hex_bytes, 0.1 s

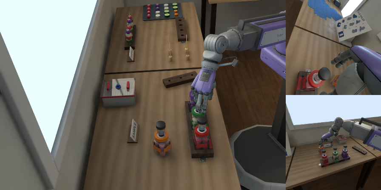R 172 838 935, 0 100 0, -50 0 -87, 68, tips 15 6 122, 23 89 123, 6 89 123, -9 31 78, -18 32 70. Base. Camera 1071, -5 64 77, 100 9 0

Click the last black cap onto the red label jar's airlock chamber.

8017FD746800800800403800800800800800800800800800800800800800800800800800800
